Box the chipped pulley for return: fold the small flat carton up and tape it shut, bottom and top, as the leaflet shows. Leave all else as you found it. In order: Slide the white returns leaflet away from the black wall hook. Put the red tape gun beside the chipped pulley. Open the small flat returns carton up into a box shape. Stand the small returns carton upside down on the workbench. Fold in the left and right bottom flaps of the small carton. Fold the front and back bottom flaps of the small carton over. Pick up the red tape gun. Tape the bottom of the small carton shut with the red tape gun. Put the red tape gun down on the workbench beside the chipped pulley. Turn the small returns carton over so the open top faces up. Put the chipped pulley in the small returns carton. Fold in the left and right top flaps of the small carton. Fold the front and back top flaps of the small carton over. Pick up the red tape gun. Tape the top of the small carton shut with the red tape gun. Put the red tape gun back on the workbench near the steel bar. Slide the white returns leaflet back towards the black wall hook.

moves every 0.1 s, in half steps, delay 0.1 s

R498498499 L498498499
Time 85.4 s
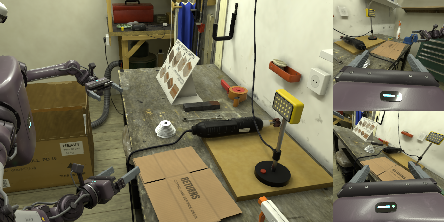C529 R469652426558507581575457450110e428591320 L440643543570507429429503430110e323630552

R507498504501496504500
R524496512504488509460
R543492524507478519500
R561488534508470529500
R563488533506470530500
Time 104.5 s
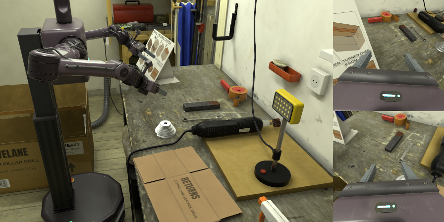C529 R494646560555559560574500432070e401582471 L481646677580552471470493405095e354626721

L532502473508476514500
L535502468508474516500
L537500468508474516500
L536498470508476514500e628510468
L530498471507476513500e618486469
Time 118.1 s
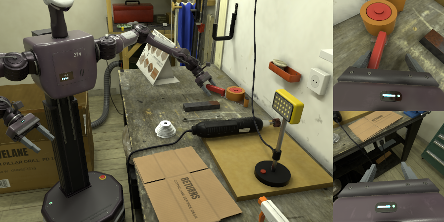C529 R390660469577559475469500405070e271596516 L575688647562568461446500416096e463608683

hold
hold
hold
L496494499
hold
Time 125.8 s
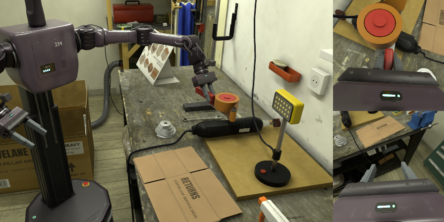C529 R393643451580559490488500401070e266580470 L553654555535579449417501445022e463599631

B506441551
B506438554
B507436556
B507434558
B507433559
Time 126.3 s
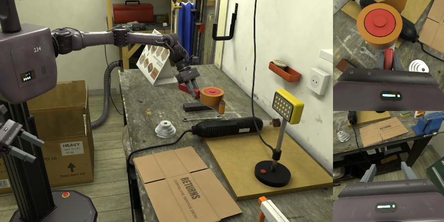C529 R399643435581559505506500400070e270580434 L537654566543579456428501431022e438599626

B508432559
B508431560
B507431560
B507432559
B507433558
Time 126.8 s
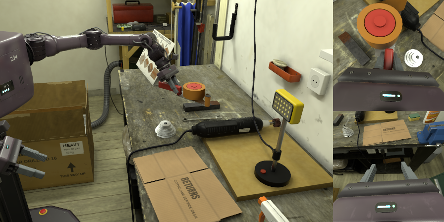C529 R411644417577559523529500404070e286580387 L515654576552579467446501416022e405599612

B507435557
B507437555
B507440553
B506443550
B505446547
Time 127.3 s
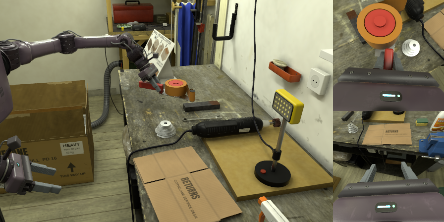C529 R427644402570559541550501414070e314580340 L491653581559579480467501406022e373599588

B504449544
B504454540
B504458536
B503463532
B502468528
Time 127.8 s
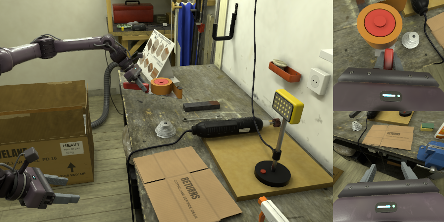C529 R439644393563559551563501422070e336580317 L475653580561579489482501402022e358599570

B502474523
B502480518
B501485513
B500491508
B500496504
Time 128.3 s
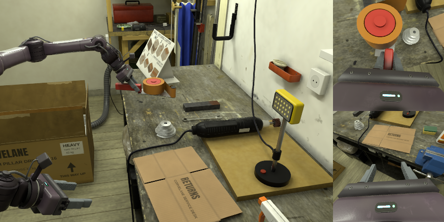C529 R445644391559559556569501427070e346580308 L467653579561579494489501401022e352599562

hold
hold
hold
hold
hold
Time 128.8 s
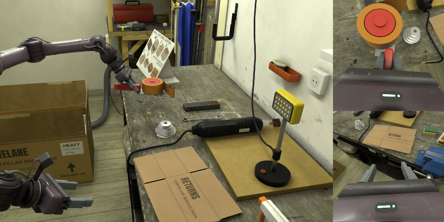C529 R445643391559559556569500427070e347580308 L466654580562579494489501401022e352599562

L495530497
L495568497
L494588500
L496586499
L495584497
